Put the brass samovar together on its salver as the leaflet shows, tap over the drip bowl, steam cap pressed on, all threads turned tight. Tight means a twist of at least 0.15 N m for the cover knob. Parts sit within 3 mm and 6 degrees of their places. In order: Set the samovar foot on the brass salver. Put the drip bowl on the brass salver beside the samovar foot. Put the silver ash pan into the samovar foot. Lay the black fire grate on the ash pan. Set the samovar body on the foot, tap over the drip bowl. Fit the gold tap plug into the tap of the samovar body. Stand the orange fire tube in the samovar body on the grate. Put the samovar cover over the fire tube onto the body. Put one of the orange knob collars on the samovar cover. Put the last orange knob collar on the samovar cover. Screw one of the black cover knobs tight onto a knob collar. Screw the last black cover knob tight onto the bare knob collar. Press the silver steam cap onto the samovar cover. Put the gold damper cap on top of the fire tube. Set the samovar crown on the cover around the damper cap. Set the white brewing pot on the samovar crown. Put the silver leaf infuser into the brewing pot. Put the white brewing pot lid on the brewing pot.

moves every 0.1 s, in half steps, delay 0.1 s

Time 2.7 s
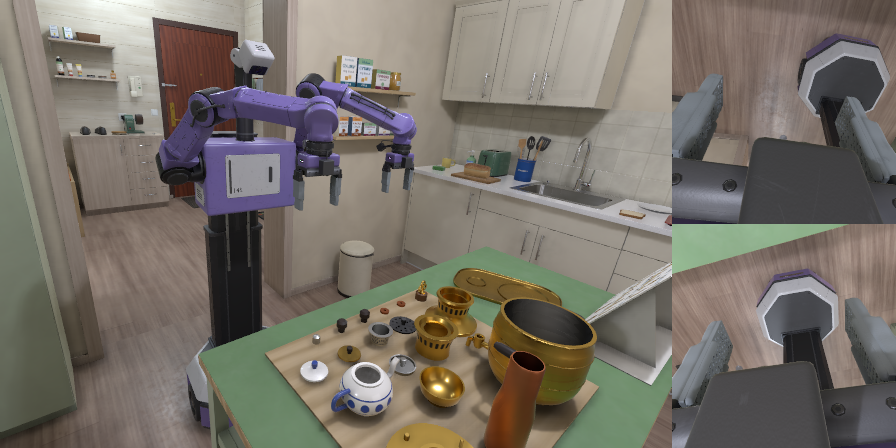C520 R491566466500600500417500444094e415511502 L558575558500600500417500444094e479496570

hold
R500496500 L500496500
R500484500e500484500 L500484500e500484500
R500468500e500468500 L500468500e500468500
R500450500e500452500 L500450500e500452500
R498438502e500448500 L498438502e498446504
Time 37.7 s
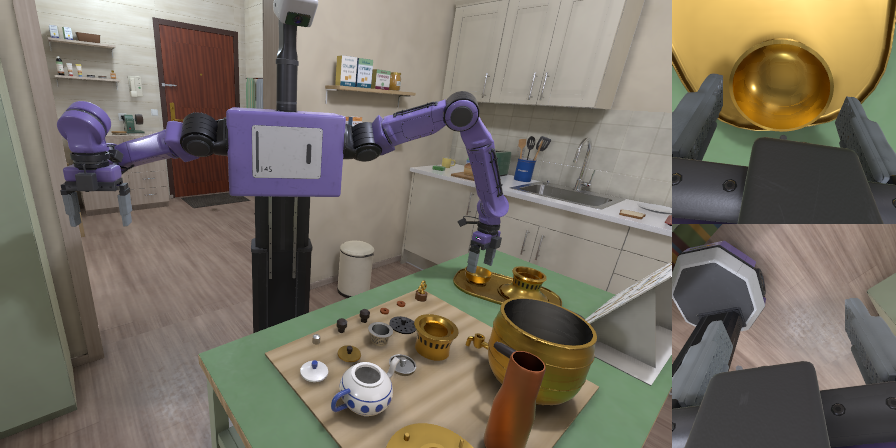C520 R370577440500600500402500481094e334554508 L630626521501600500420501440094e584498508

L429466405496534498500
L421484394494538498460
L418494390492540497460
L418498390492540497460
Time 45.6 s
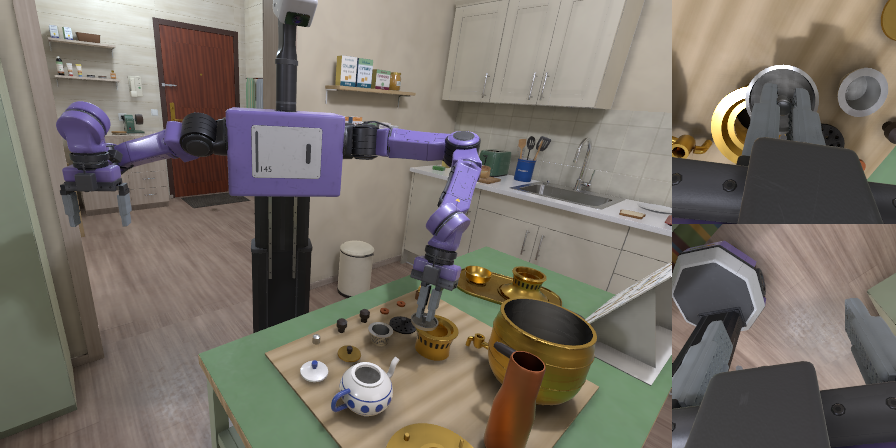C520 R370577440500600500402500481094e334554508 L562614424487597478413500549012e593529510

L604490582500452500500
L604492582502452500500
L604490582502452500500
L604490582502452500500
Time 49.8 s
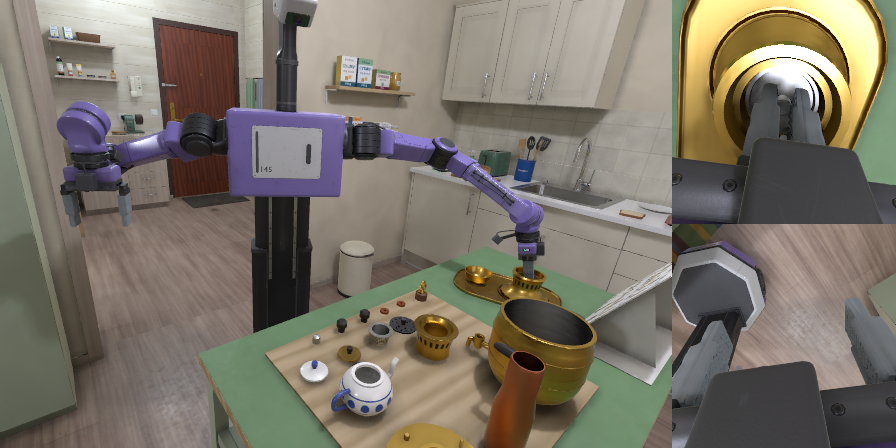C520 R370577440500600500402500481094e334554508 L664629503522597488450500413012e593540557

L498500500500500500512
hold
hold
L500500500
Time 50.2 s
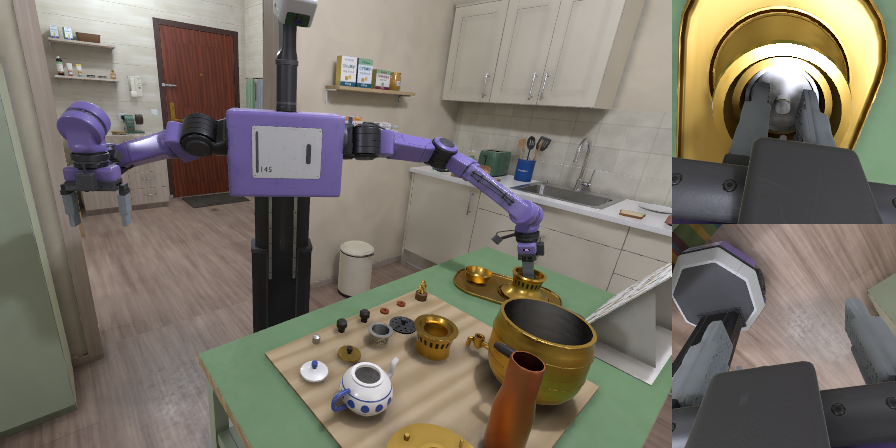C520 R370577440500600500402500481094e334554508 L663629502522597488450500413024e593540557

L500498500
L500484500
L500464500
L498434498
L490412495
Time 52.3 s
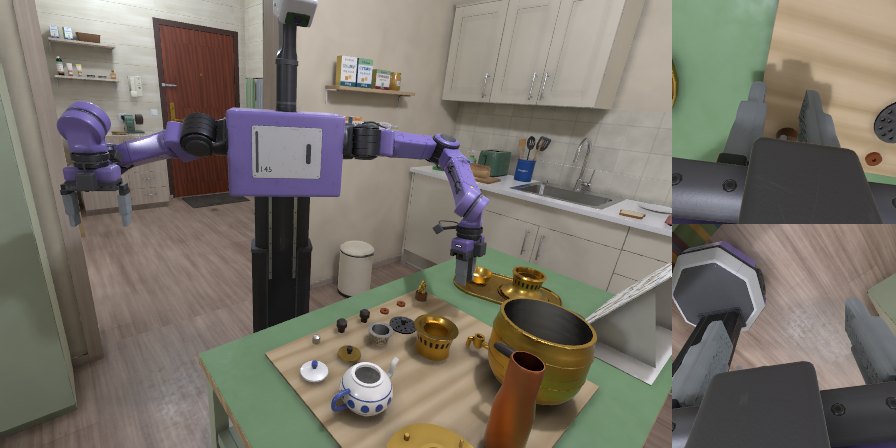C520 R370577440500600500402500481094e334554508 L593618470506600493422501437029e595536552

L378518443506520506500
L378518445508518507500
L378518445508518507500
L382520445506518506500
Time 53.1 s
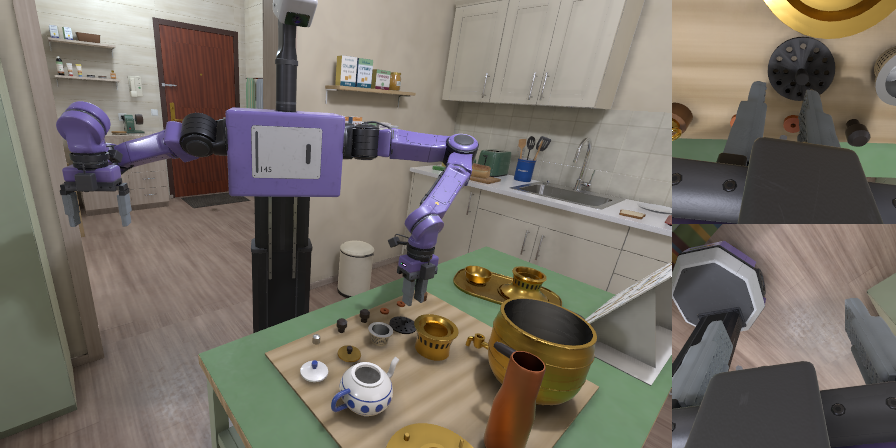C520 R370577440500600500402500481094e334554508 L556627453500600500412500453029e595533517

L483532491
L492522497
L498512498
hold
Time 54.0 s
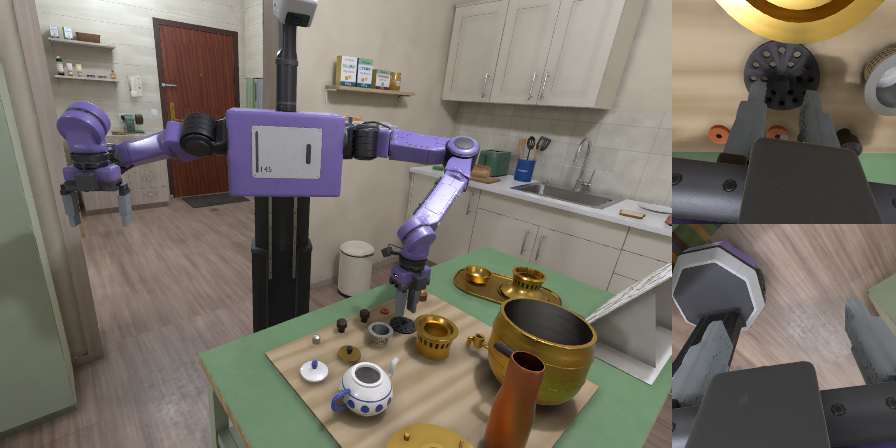C520 R370577440500600500402500481094e334554508 L554633452500600500411500453029e594535512

L500542502e495518488
L500534500
L500524500
L500512500500500500500
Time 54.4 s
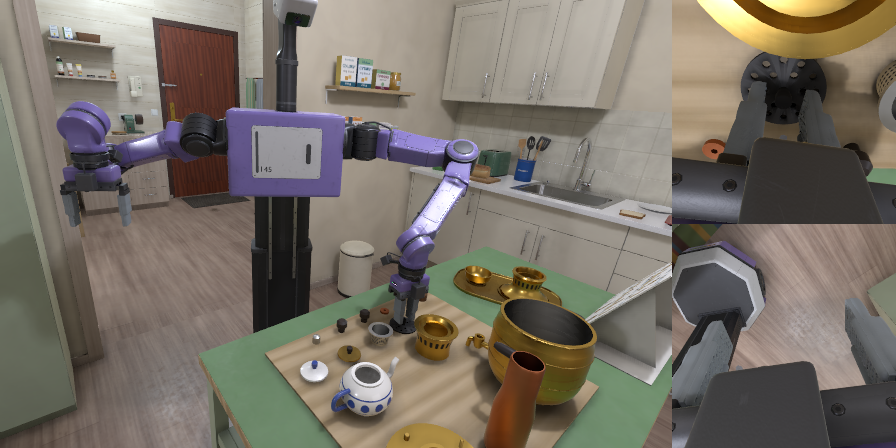C520 R370577440500600500402500481094e334554508 L554639452500600500411500454029e593537510

hold
hold
hold
L500500500500500500470
hold
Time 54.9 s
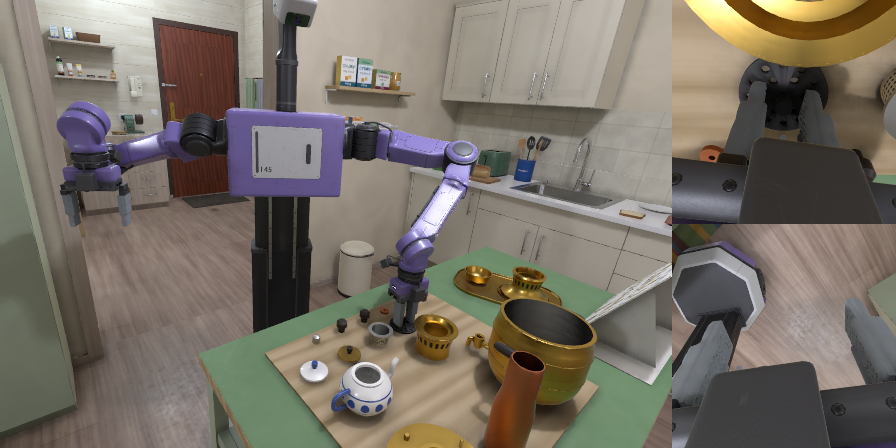C520 R370577440500600500402500481094e334554508 L554640452500600500411500454029e593538510

hold
hold
L500490500
L500476500
L500448500
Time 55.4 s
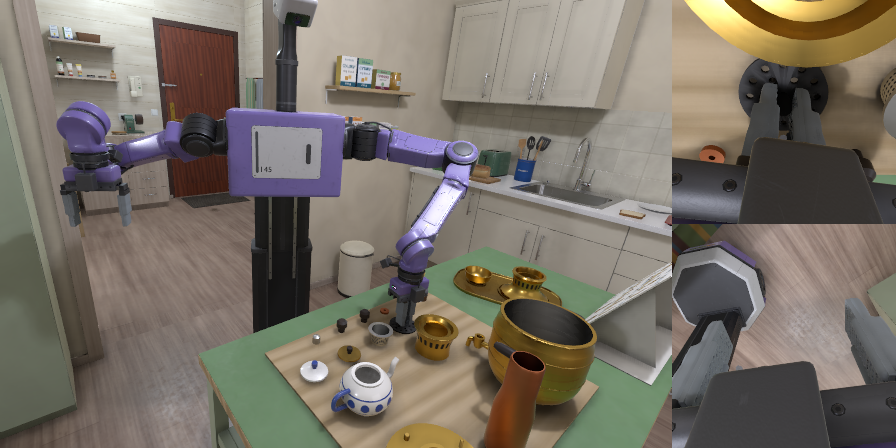C520 R370577440500600500402500481094e334554508 L554640452500600500411500454013e593537510

L500418500
L502392502
L506376502
L523382512502496500500
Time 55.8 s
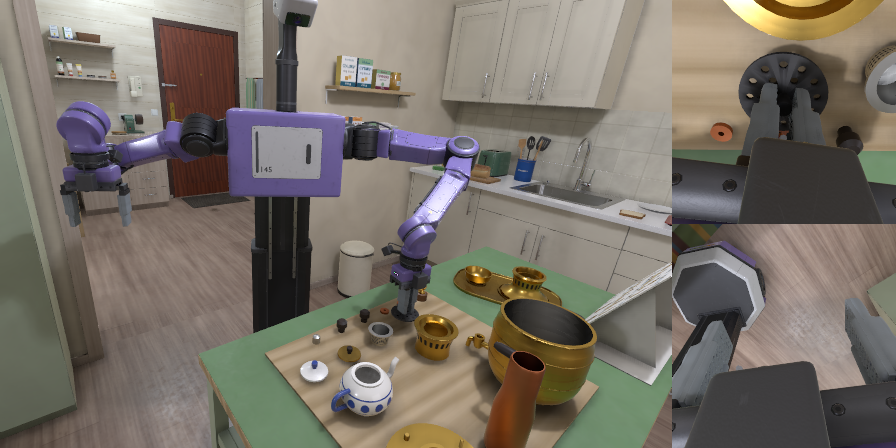C520 R370577440500600500402500481094e334554508 L554626452500600499411500453013e595532517

L550404524502490500500
L579436538502480500500
L603464550502474500500
L618482557502470500500
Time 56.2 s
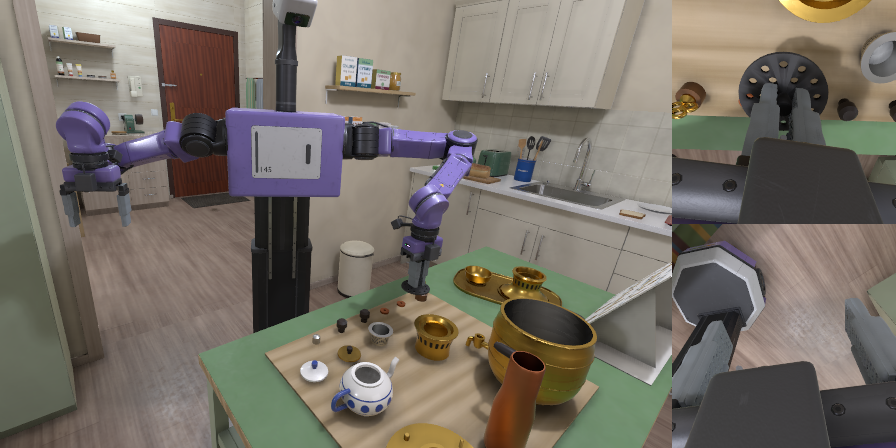C520 R370577440500600500402500481094e334554508 L566610458500600500416500446013e597532532

L624492559500468500500
L624496559500468498500e487522593
L624496559500468498500
L624496561502468498500
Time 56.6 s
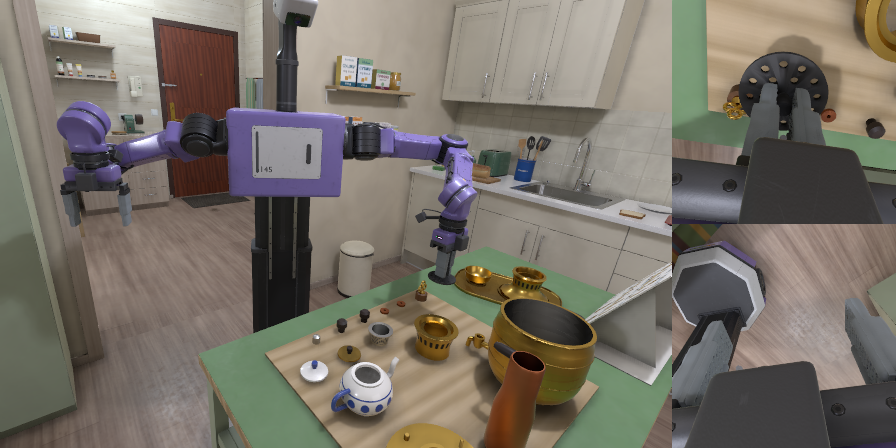C520 R370577440500600500402500481094e334554508 L584609466499600499426499433013e595536549

L624494559502466500500
L624494559502468500500
L624494559500468498500
L624494559500468498500
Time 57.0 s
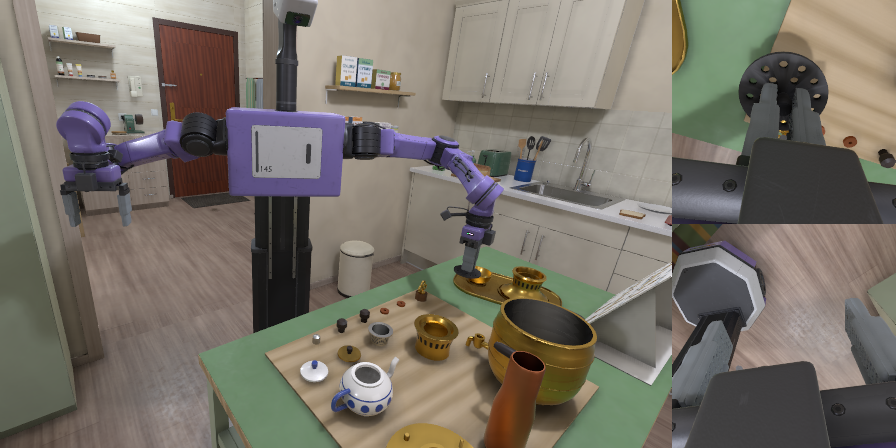C520 R370577440500600500402500481094e334554509 L605608476499600500440500420013e592538558

L622494559500468498500
L624494559500466498500
L624494559500468498500
L624494559500468498500
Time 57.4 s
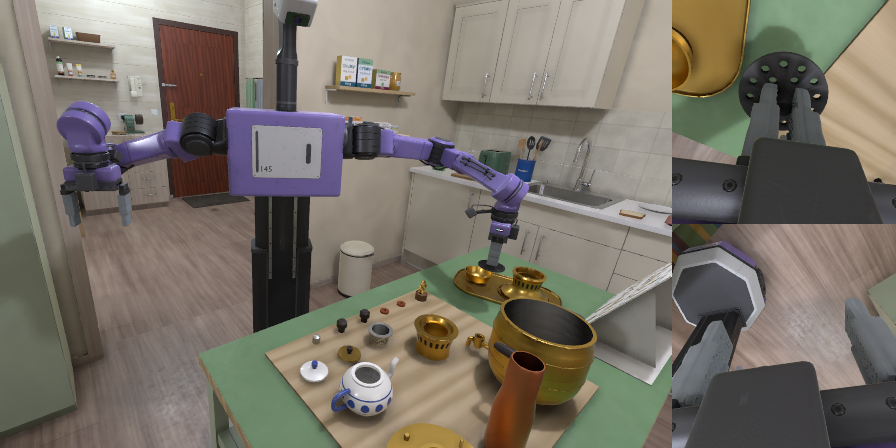C520 R370577440500600500402500481094e334554509 L626607486499600500457500410013e591539561

L622494559500468498500
L622496559500468498500
L622498559500468498500
L611510552500472498500
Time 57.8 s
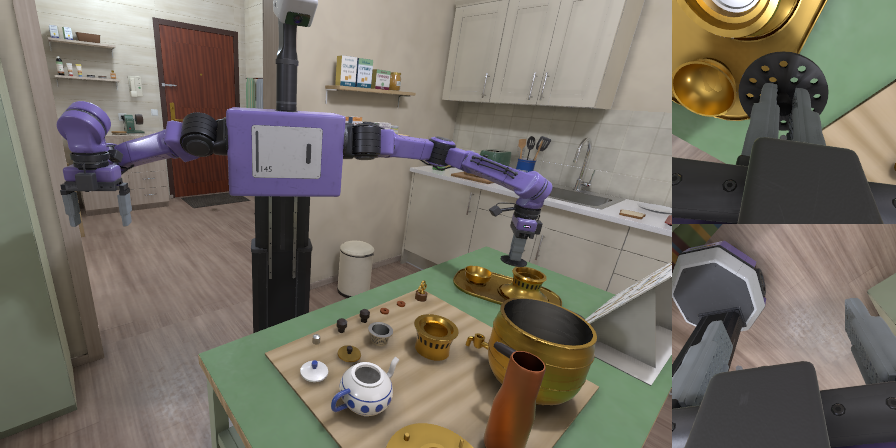C520 R370577440500600500402500481094e334554509 L650606497499600500477500403013e593538557

L589530541500478498500
L562544529502486498500
L537548517502492498500
L517540509
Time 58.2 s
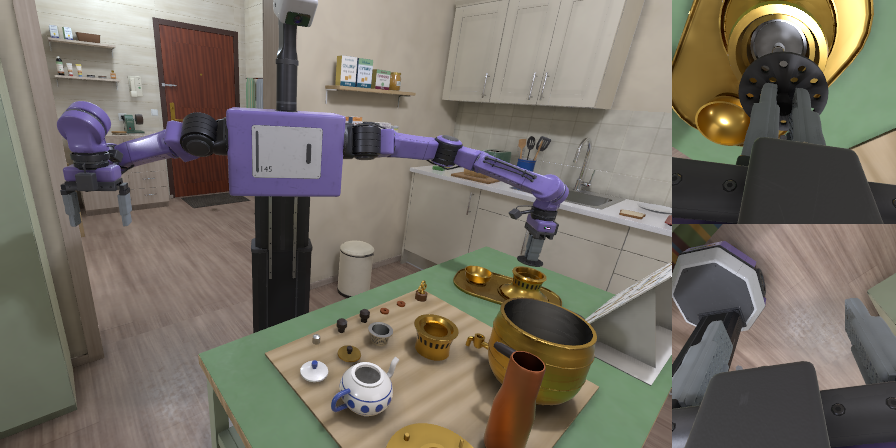C520 R370577440500600500402500481094e334554509 L662611502499600500487500401013e596536548

L506530502
L502518502
hold
hold
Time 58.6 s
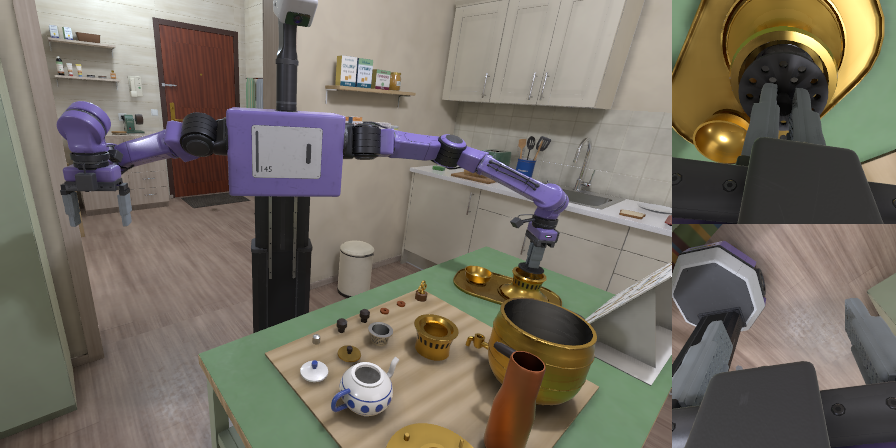C520 R370577440500600500402500481094e334554509 L663617503500600500487500401013e596536546

hold
L498510500
L498522500498500500500
L498532500
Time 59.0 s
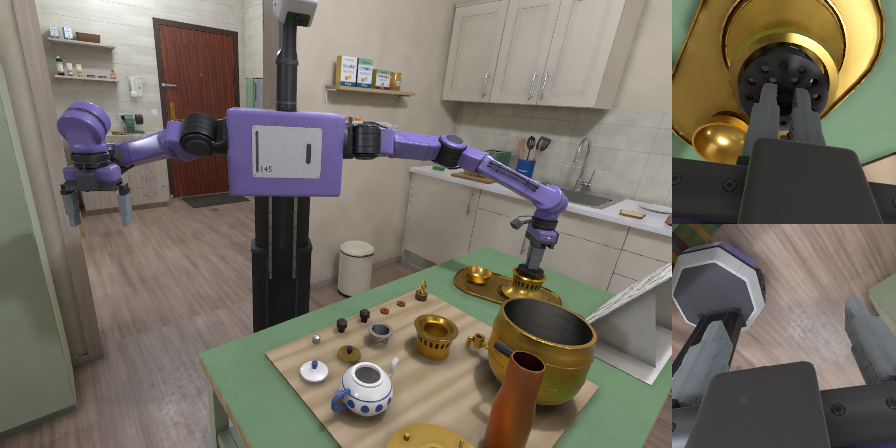C520 R370577440500600500402500481094e334554509 L663618503500600500488500401013e596536545

L500532500
L500526500
L500518500
hold
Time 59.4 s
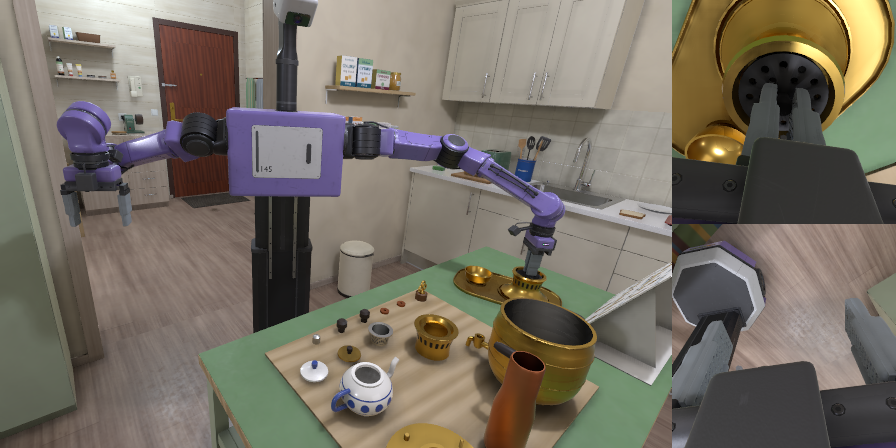C520 R370577440500600500402500481094e334554509 L663623503500600500488499401013e596536543

hold
hold
L500500500500500500513
hold
hold
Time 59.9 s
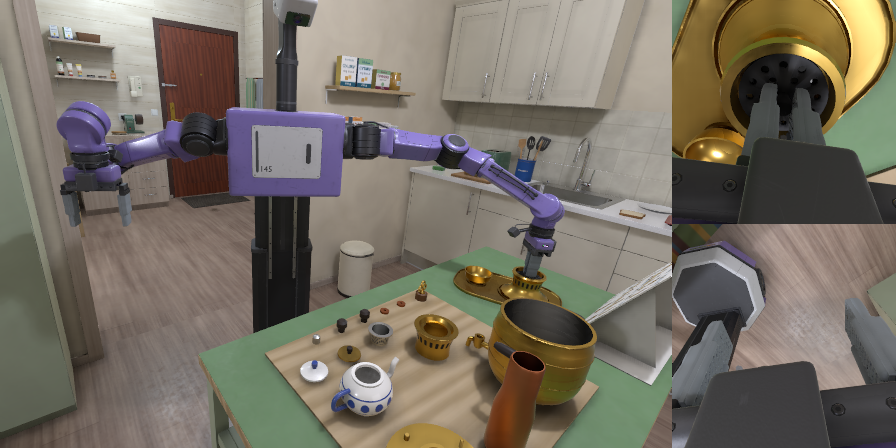C520 R370577440500600500402500481094e334554509 L663624503500600499488499401026e597536542

hold
L500498502
L500484502
L498464500
L493436489500498500500
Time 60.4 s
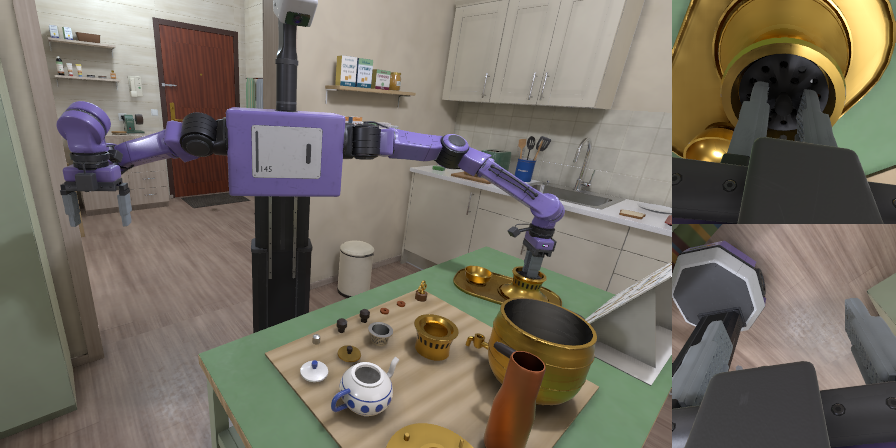C520 R370577440500600500402500481094e334554508 L663623503500600500488500401026e596536544

L483416479500496500500
L465416451500488500500
L447430426500480500500
L431450405502474500500
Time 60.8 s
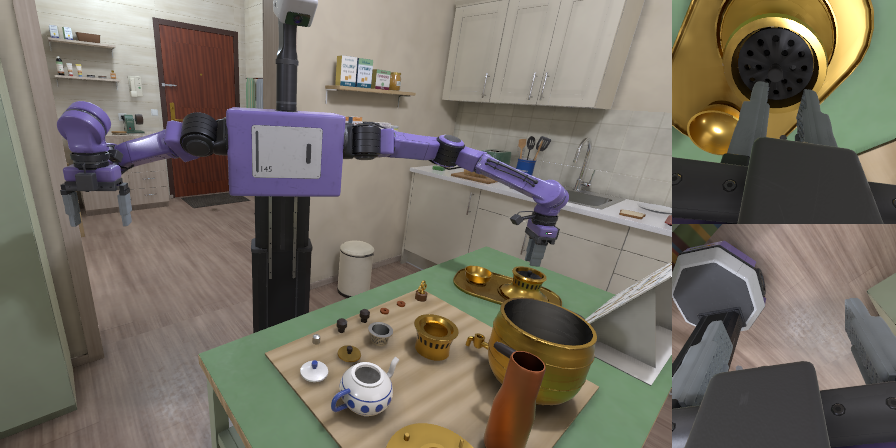C520 R370577440500600500402500481094e334554508 L659610498500600499491499400026e595536550

L423462394502472500509
L420466390500470502500
L420466390500470502500
L420466392500470502500
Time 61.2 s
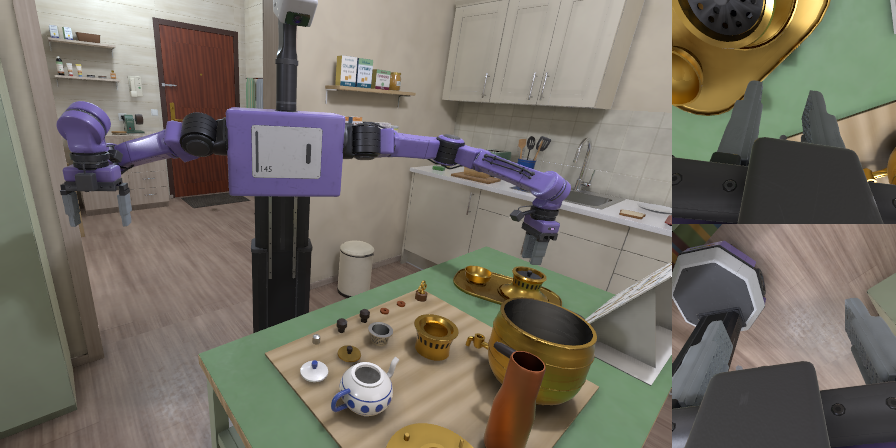C520 R370577440500600500402500481094e334554508 L646603481500600500508500400035e596534546

L420466392500470500500
L420468392500470500500
L420468390500470500500
L422468392500470502500
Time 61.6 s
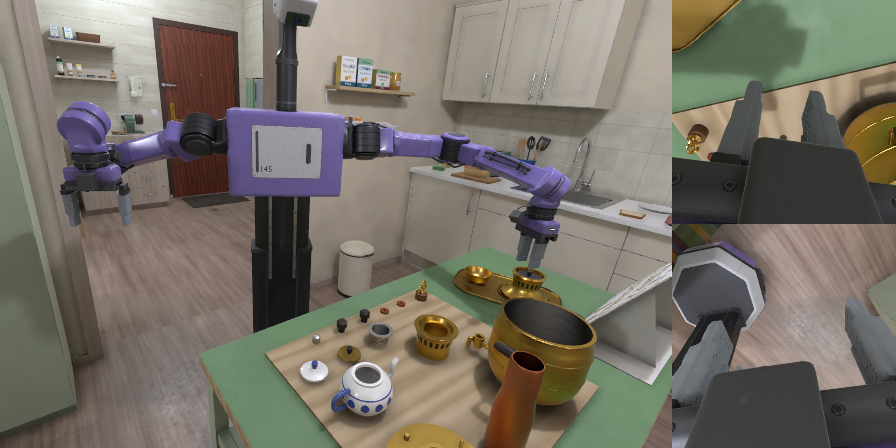C520 R370577440500600500402500481094e334554508 L631596460501600500528500404035e597531536

L422466392498470502500
L422466392498470500500
L422466392498470500500
L422468392500470500500
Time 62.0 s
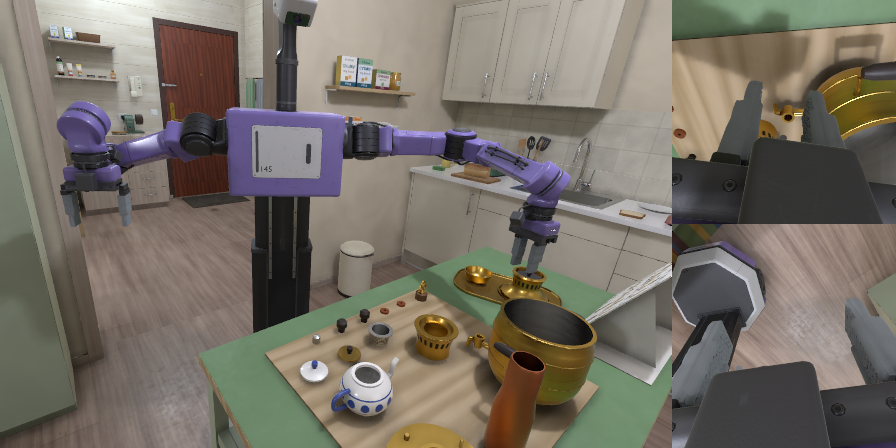C520 R370577440500600500402500481094e334554508 L619591444500600500543500410035e596526522

L423472394500472500500e477480406
L431492405500474500500e474488416
L441514422500480500500
L460534445498486500500
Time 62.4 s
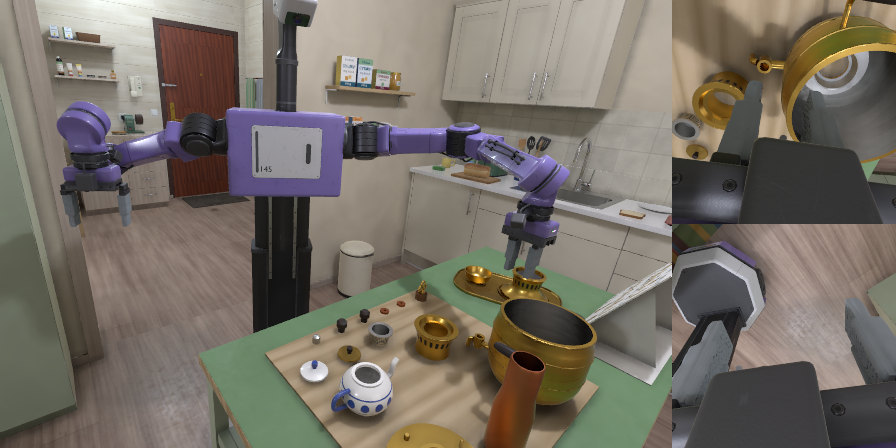C520 R370577440500600500402500481094e334554509 L606588426500600501557500418035e592523507

L476540466
L489534485498496500500
L496524494
L498514498
